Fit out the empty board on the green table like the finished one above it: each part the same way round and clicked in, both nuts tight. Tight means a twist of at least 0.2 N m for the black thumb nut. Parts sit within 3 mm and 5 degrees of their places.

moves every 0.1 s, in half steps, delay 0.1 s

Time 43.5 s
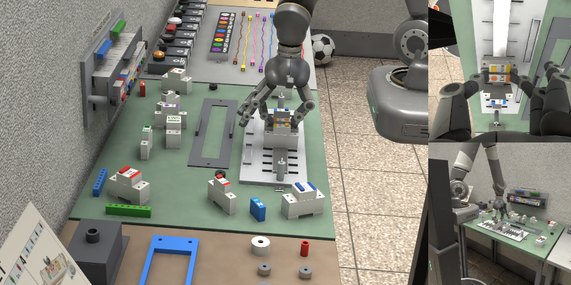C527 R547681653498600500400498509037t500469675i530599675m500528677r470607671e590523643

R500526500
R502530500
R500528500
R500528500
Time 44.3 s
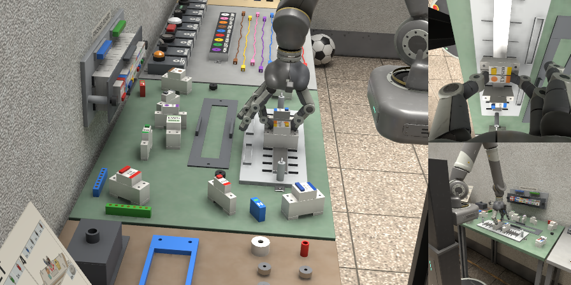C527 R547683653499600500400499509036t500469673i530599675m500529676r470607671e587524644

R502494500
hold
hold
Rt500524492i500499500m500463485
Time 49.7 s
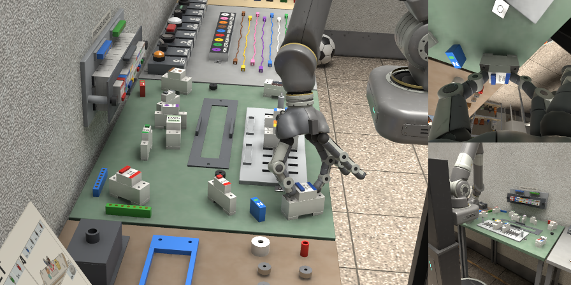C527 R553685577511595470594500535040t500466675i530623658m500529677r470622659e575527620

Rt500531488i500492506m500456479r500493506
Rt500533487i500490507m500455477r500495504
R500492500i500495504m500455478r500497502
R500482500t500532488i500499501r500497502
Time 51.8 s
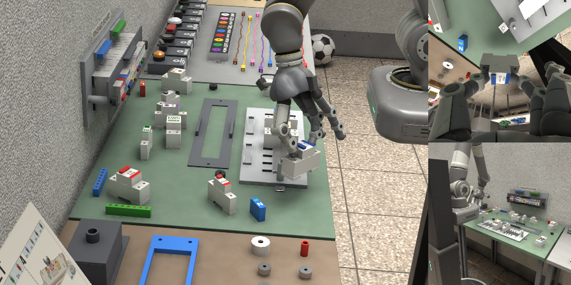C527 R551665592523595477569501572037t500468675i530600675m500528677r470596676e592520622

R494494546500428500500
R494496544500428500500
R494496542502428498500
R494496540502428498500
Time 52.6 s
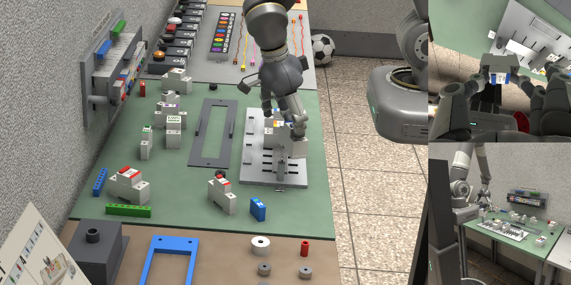C527 R549663612530595511466500594037t500468675i530599675m500528677r470596676e588522624

R498502542502430500500
R498504546500430500500
R496506550500430500500
R495512554502430500500
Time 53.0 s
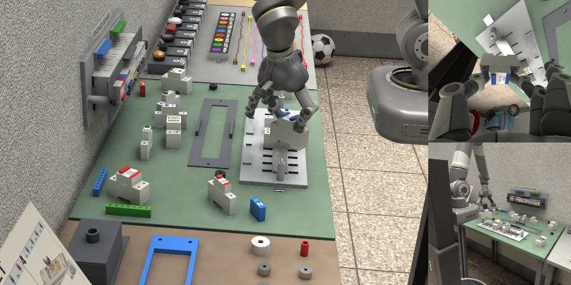C527 R547664623520595525421500561037t500468675i530599675m500528677r470596676e592520624

R497526562502434502500
R497540566500442502500
R498548548500464500500
R499548524502486500500
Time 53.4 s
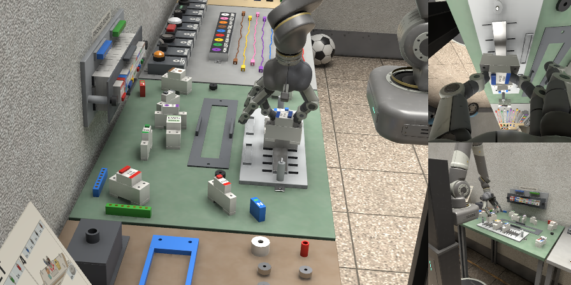C527 R546670636504595532401500515037t500468675i530599675m500528677r470596676e593520625

R500534506
R502518502
R502506500
R500502500
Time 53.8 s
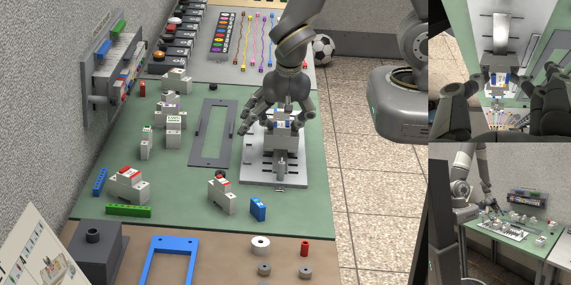C527 R546678639502594533400500508037t500468675i530599675m500528677r470596676e585523626

hold
hold
R502502504
R502508506
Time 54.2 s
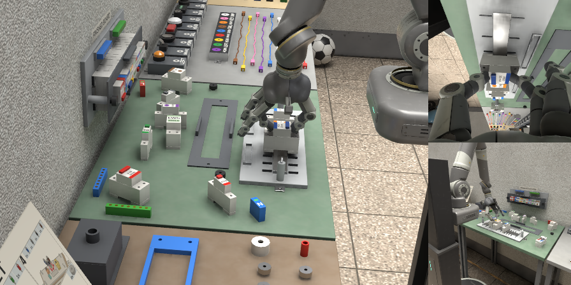C527 R546678639502594533400499509037t500468675i530599675m500528677r470596676e584523627

R500510504
R500510500
R500514500
R500520502
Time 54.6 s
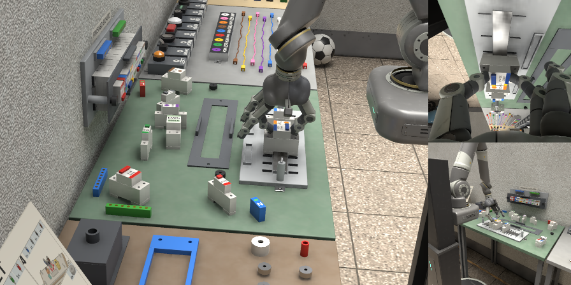C527 R546680640502594533400500509037t500468675i530599675m500528677r470596676e581524627

R500526502
R500534506498500500500
R500526504
hold
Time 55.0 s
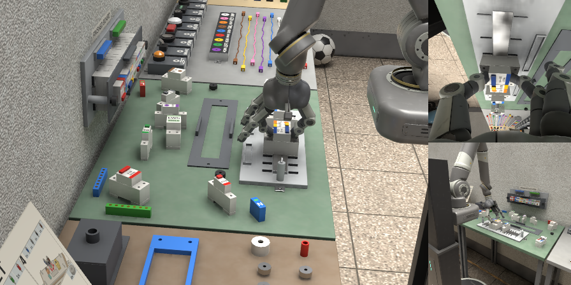C527 R546682640502594533400499509036t500469674i530599675m500529676r470596676e579525627

hold
R498508502
R498494498
R500494498
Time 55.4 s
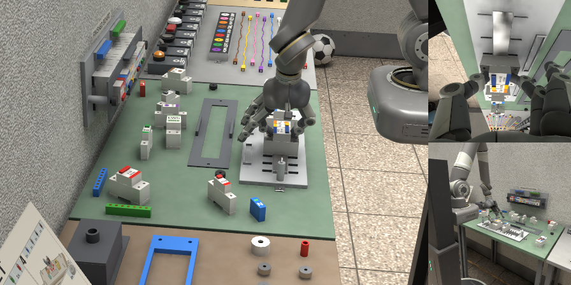C527 R546682640502595532400500509036t500469674i530599675m500529676r470596676e580525627

hold
hold
Rt500524492i500499500m500464486r500499500
Rt500508498m500487497
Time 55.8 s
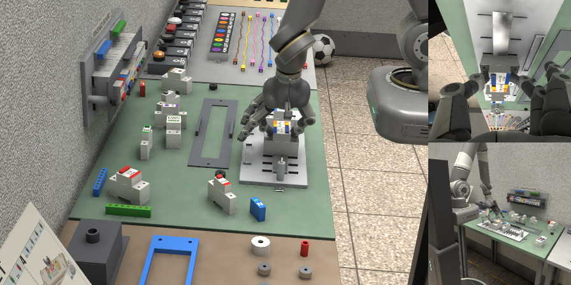C527 R546682640502595532400499509037t500468675i530599675m500528676r470596676e581525627

Rt500499500i500501500m500501500r500501500
R500498500t500498500i500501500m500502500r500501500
Rt500497500m500503500
Rt500497500m500503500
hold
Rt500498500i500506497m500502500r500507497
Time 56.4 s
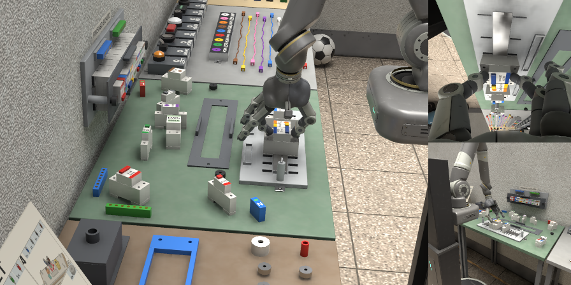C527 R546681640502595532400499509045t500464675i530599675m500533677r470596676e581524627

Rt500498500i500513492m500502500r500516491
Ri500513492m500503500r500520487
R500498500t500498501i500511493m500502501r500517488
R500482500i500509493m500502501r500512491
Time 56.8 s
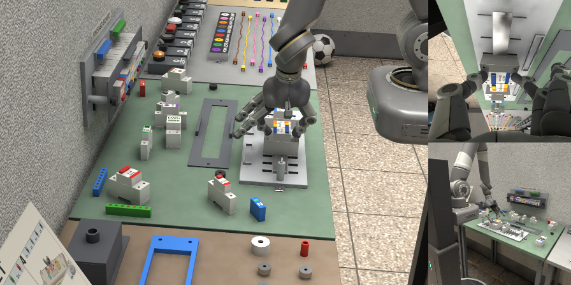C527 R546681640502595532400499509050t500462675i530612667m500536677r470613666e581524627

R502466506t500495500i500506495m500505500r500508493
R504458532498500500500t500487500i500505496m500513500r500505495
R505458562496502500500t500480500i500505496m500520500
R506474590496504500500t500478500i500505496m500521500
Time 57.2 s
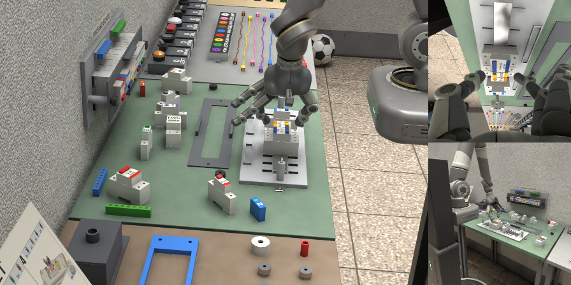C527 R547674645502595531400499509067t500454676i530618663m500545678r470623658e589521628

R507492610494504500500i500505495
R506502618494504500500i500504496r500501500
R508504619494506502500i500504496
R510504617494506502500i500503497
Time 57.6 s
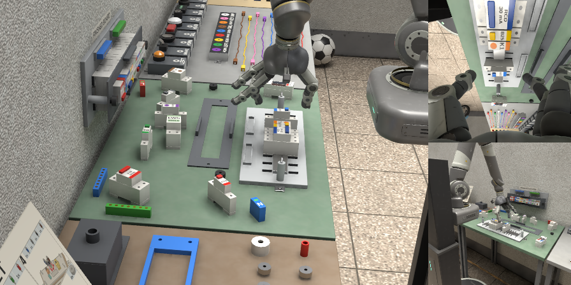C527 R548672669503596526401500512102t500437676i530620661m500562678r470625656e594520634

R508504619494506502500e495514562
R506506618494504502500e497518568
R508506619494504502500i500503497e499520570
R508504617494506502500i500506495
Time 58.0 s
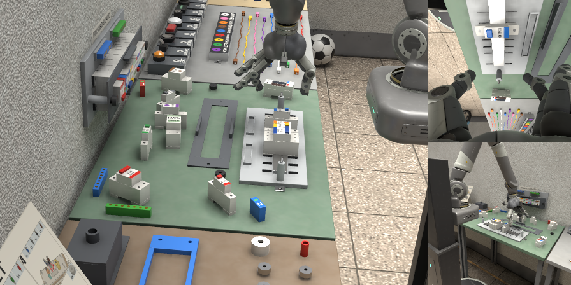C527 R550674696503598520401500516103t500436676i530618662m500562678r470625657e593523648

R508504617494506502500
R508506617494506502500i500505496
R508508617494504502500i500503497
R508514613496504502500
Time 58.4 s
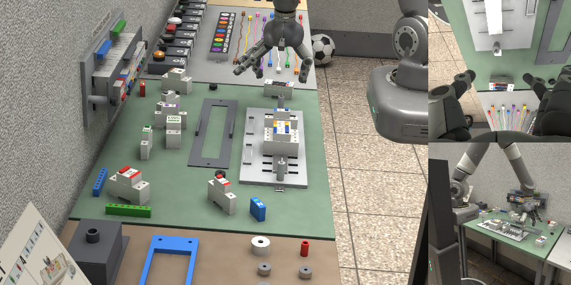C527 R552675722503599514402500521103t500436676i530623658m500562678r470625657e594529665

R509522605498504500500
R504530574498502500500
R502532542
R501524518
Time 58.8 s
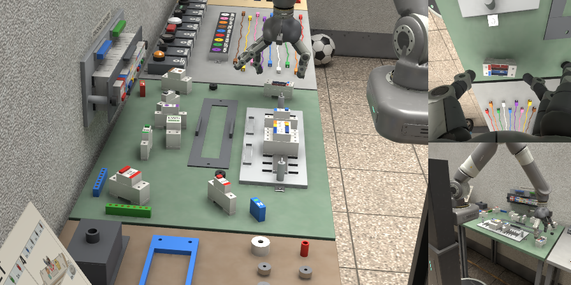C527 R553681741503599510403501523103t500436676i530625657m500562678r470625657e593539680

R500514504
R500506500
hold
hold
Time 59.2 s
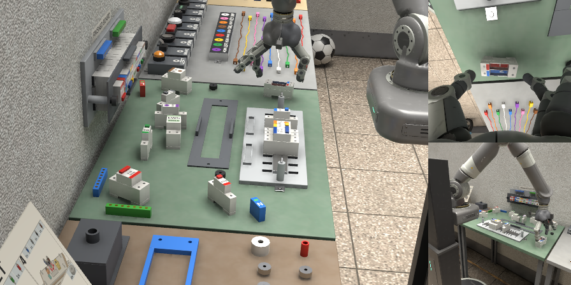C527 R553683743503599511403500523103t500436676i530625657m500562678r470625657e592542683

hold
R500516498
R500530498
R500532500
R500524500t500504500m500496500
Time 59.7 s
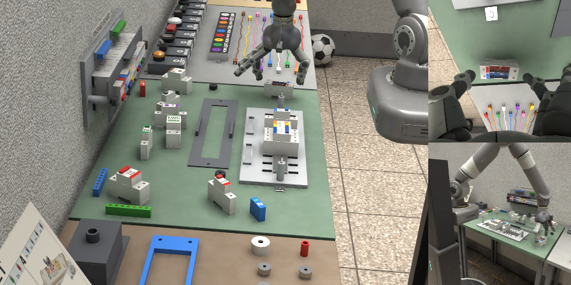C527 R553687743503599511403500523103t500436676i530625657m500562678r470625657e591543684

R500516500t500505500m500495500
R500506500m500495500
R500502500t500500501m500499500
Rt500505500i500497502m500489500r500498501
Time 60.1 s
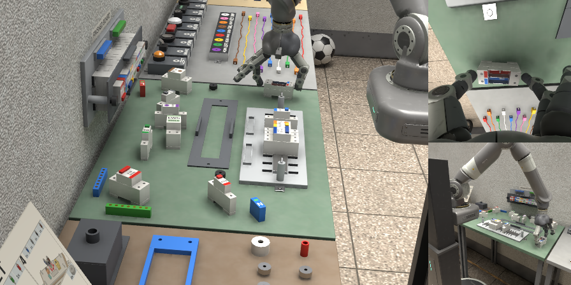C527 R553691743503599511403500523095t500439676i530625657m500558678r470625657e590545686

Rt500501500i500501500m500496500r500500499
Rt500503500i500501499m500495500r500501499
Rt500503500m500495500
hold
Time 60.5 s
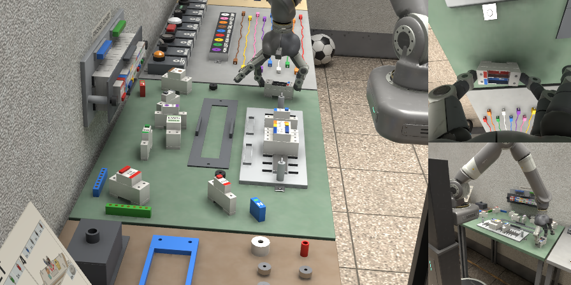C527 R553691743503599511403500523088t500441676i530624657m500552678r470620661e590545686

Rt500501500m500496500
Rt500515499i500496504m500477496r500500499
Rt500529496i500493506m500458489r500496503
R500498500t500537494i500493506m500449484r500493506
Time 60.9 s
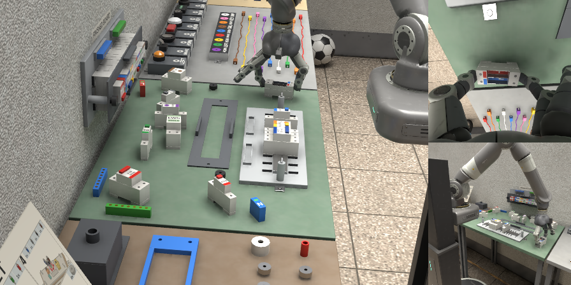C527 R553691743503599511403500523082t500443676i530623658m500548678r470620661e590545686

R500490500i500492506r500494505
R500480500t500538493i500492506m500447483r500495503
R500472500i500492506r500496503
R500468500i500492505r500496503
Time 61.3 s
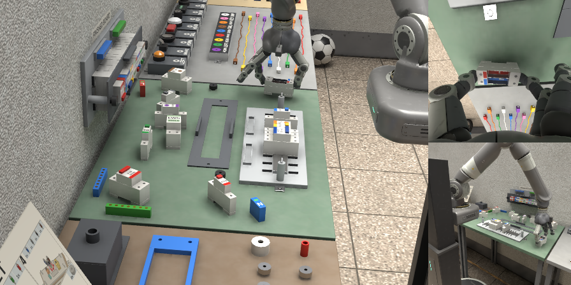C527 R553688743503599511403500523081t500444676i530613666m500548678r470611668e590544685

R500474500i500492505r500494503
R500484500i500492505m500447482r500498501
Ri500492505r500499501
R500498500i500494503r500495503
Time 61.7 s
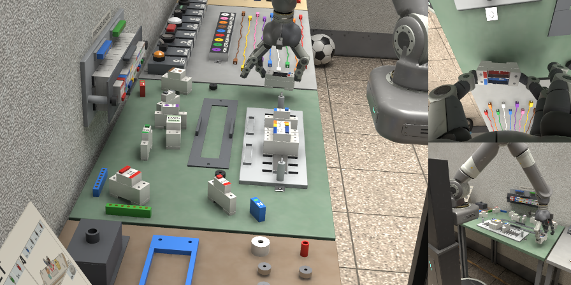C527 R553683743503599511403500523081t500444676i530603672m500548677r470606671e592541683

Rr500496502
Rr500499500
R500496498i500497501r500499500
R498482494r500496502
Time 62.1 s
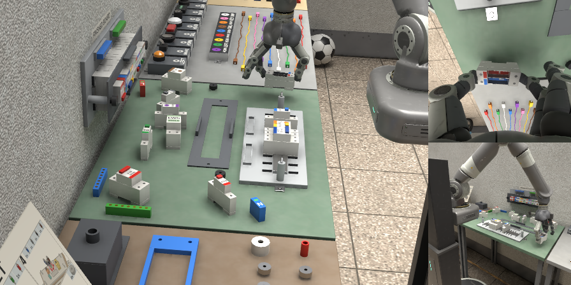C527 R553683743503599511403500523081t500444676i530598675m500548677r470603672e592541683

R499464486
R498448458i500498501r500495502
R496442426500498500500
R493450402e521452431
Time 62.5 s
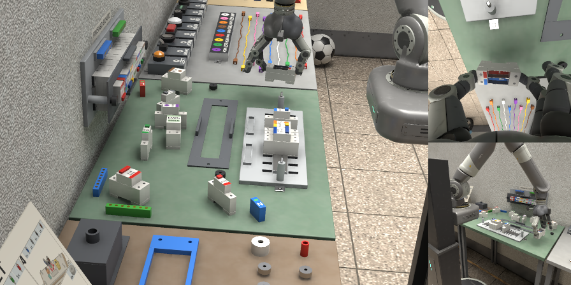C527 R553674736503599512403500523081t500444676i530595676m500548677r470598675e594536677

R491464389498498500500r500497501
R492476387498496500500
R490482383498494498500
R490486381498496498500
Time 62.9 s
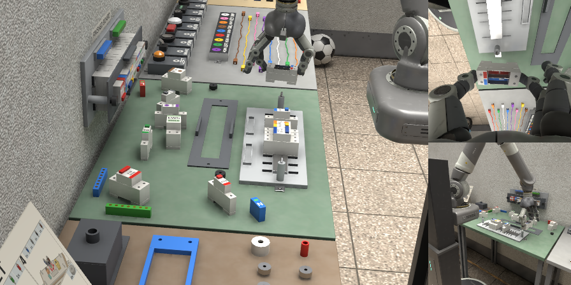C527 R551667712502599512402500520081t500444676i530594676m500548677r470595676e598526660

R490486383498496500500
R492486383498494500500
R492486383498494500500
R490486383498496500500
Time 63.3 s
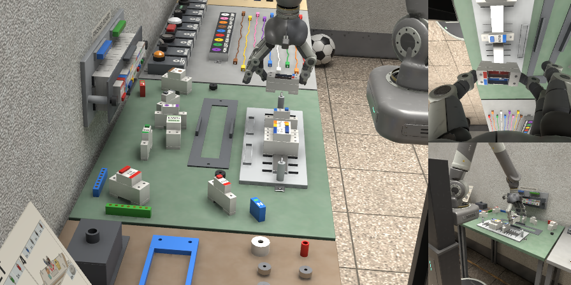C527 R549663682502599512401500515081t500444676i530594677m500548677r470595676e603519641

R490486383498496498500
R490486383498494498500
R490488383498494500500
R490492381498496500500
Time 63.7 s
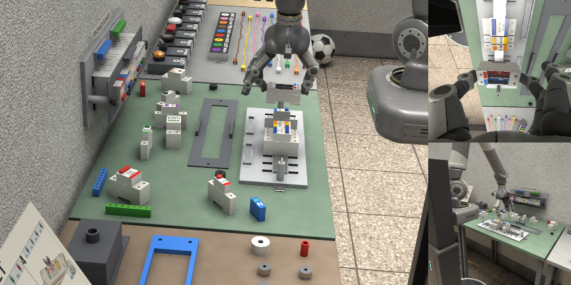C527 R547660659502599512401500512081t500444676i530594677m500548677r470595676e607517632

R490498383498496500500
R491516389
R491538401496498500500
R493566442
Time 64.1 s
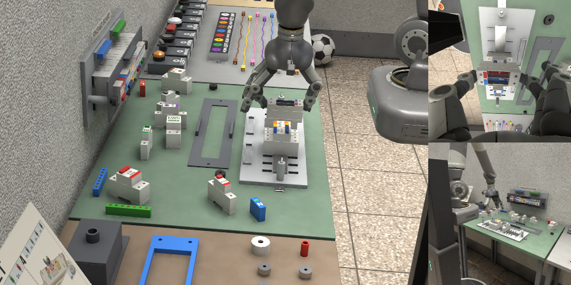C527 R545664632502599513400500509081t500444676i530594677m500548677r470595676e605517627

R495588480e399528551
R498586500e404532545
R500566504e425528526
R502542504e453520512
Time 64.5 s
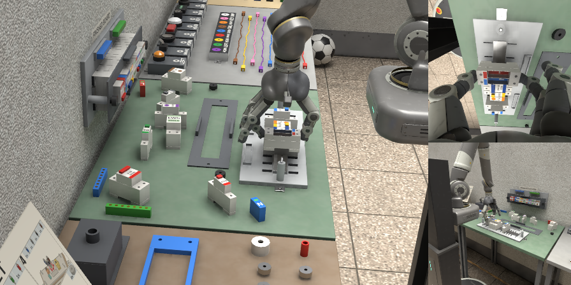C527 R545680630502599511400501509081t500444676i530594677m500548677r470594676e588522634

R500522504e476512503
R500510502e490504500
R500502500e498502500
Re502500500
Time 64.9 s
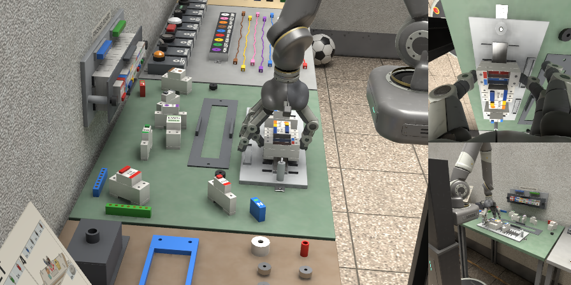C527 R545684630502599511400501509081t500444676i530594677m500548677r470594676e581525636

hold
R500500502
R500504504502498500500
R500510506
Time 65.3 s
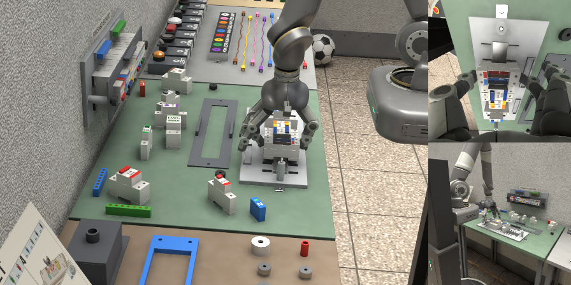C527 R545685631502599512400501509081t500444676i530594677m500548677r470594676e581525636

R500510504500500502500
R500510500
R502516500
R500522500
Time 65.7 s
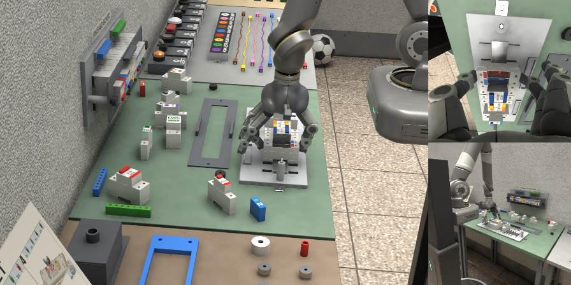C527 R545688631501599511400500509081t500444676i530594677m500548677r470594676e578527636

R498524502
R498530502
R500530502
R500526502
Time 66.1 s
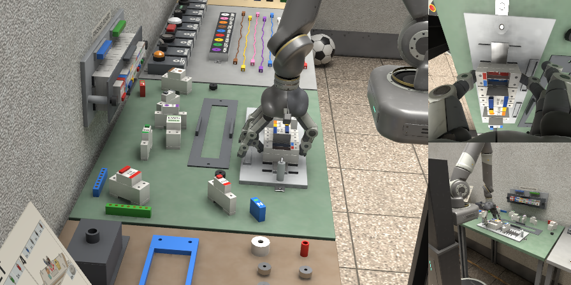C527 R545689631501599512400500509080t500444675i530594677m500548676r470594676e575528635

hold
hold
R500508502
R500496500
R500496500
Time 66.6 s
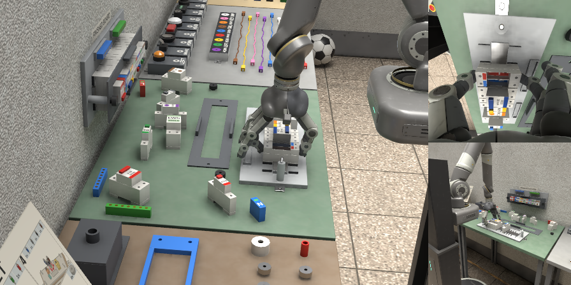C527 R545689631501599512400500509080t500444676i530594677m500548676r470594676e576528635

R502496500
hold
hold
Rt500528496m500459490
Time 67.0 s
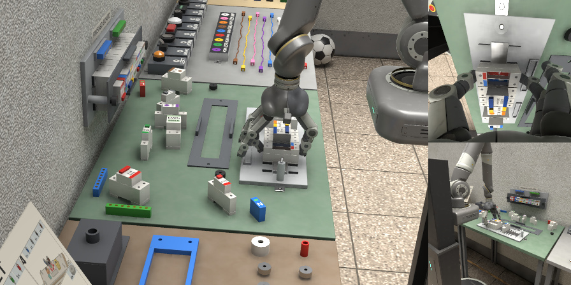C527 R545689631500599512400499509081t500444676i530594677m500548677r470594676e577527635

R500498500t500510500m500485499
Rt500499500m500501500
Rt500498500m500502500
Rt500498500m500502500
Rm500501500
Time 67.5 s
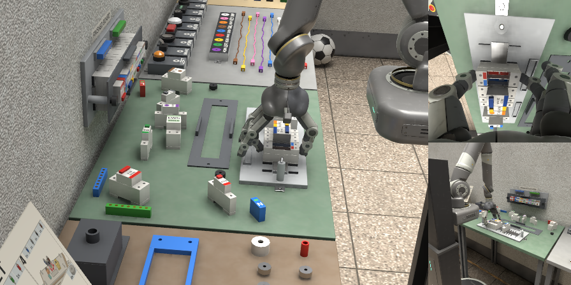C527 R545688631500599512400499508086t500441676i530594677m500551677r470594676e577527635

R500496500t500499500
R500480500
R496458504500502500500t500491500i500530480m500495501r500530481
R483432521502510500500t500498500m500489501
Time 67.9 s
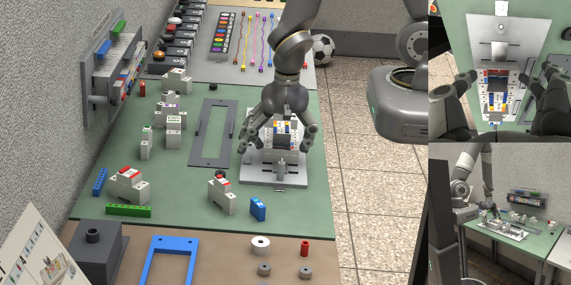C527 R544684631500599512400499509088t500439676i530601673m500550677r470602673e582525636

R466418540504522500500t500495501i500522485m500490500r500522485
R449430560504542498500t500513501i500502499m500472495r500501499
R436450571506562496500t500498499i500503498m500497500r500503498
R434468573508570494500t500505499
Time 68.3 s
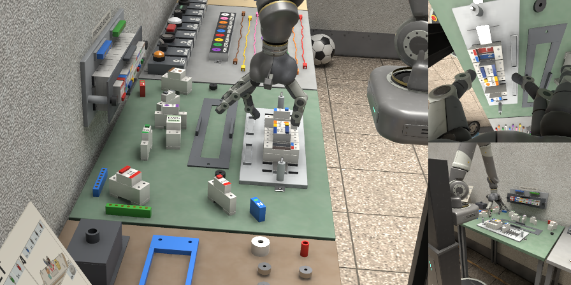C527 R536669641504599514406499533068t500439677i530621660m500531676r470621660e592521635

R441480569510572495500t500509499e450524534
R447486563510572495500t500513499
R449490560508572492500t500511499
R449494556506572492500t500512500
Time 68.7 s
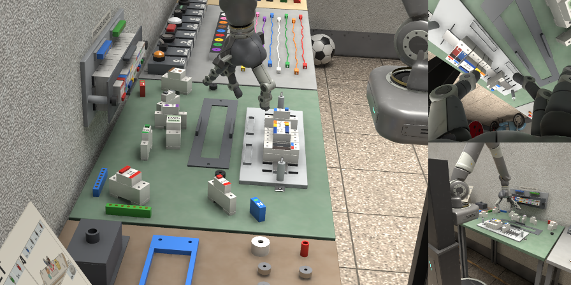C527 R523665656517598514438499578068t500448676i530625657m500539678r470624657e582526642

R451496554504572492500t500511499i500498502m500483497r500497502
R455498554504570490500t500502500i500499500m500501500r500501500
R457498554502570490500t500507499m500494499r500500501
R457500552500570492500t500501500i500502498m500509501r500502498
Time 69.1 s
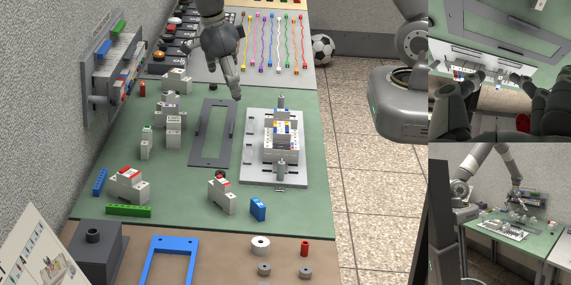C527 R513664668530595504489499599054t500457676i530622659m500534677r470623658e569535649

R459500552498572492500i500503497m500506501e460550544
R459500552498572492500i500503497r500501499e464552548
R461500552496570492500i500505496r500505496
R461498550494570492500i500503497r500505496
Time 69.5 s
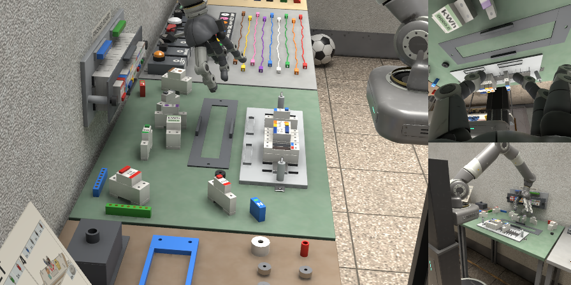C527 R503663681533593482550499586058t500458675i530620661m500540678r470623659e558549661

R463498550494572494500r500502498
R463500550492572496500i500505496
R463500550490570496500i500505496
R463500550490570498500r500502498
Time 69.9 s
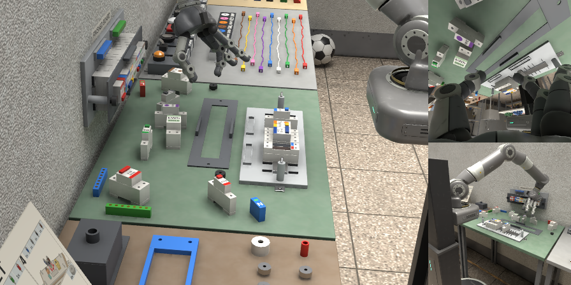C527 R494663692522589460589499546058t500458675i530622660m500540678r470623659e554560670

R463500550492572500500i500503497
R465500550492572500500e518520541
R465500550490572502500r500503497e522514537
R463500552490572504500e521504527
